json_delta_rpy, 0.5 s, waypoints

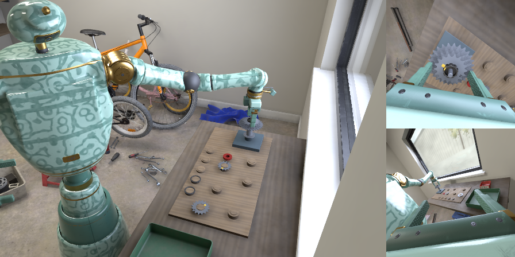R 401 -153 351, 7 99 -7, 98 -9 -19, 110. L 156 795 149, -2 -1 -100, 90 -43 -2, 85. Base. Camera 1153 25 919, -75 35 -56, 43 90 0

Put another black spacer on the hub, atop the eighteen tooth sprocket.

{"right": {"position": {"x": -0.2, "y": -0.2, "z": 0.1}}, "left": {"position": {"x": 31.4, "y": -75.2, "z": 8.3}, "rotation": {"roll": 7.2, "pitch": -2.8, "yaw": -0.7}, "grip": 0.52}, "base": {"forward": 0.0, "left": -0.1, "turn_left": 0.0}}
